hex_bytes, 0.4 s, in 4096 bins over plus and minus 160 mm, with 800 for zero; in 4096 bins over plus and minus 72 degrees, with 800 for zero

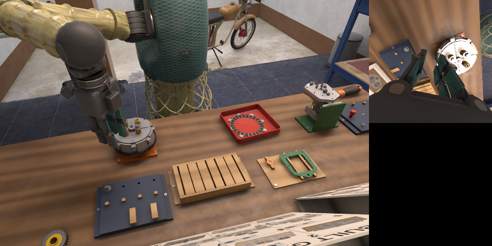R -200 398 432, 1 100 1, 43 -1 90, 28. Base. Camera 529, -3 65 76, 100 4 0

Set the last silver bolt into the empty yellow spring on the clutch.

7C067A843805807371BFF800800800
